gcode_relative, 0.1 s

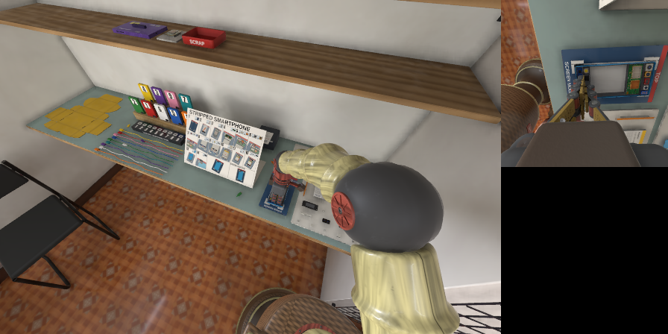R 449 335 839, 0 0 -100, 99 15 0, 0. Camera 39 233 1613, 52 31 -79, 52 -86 0

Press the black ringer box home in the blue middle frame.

G91 G1 X-0.7 Y-0.2 Z-0.1
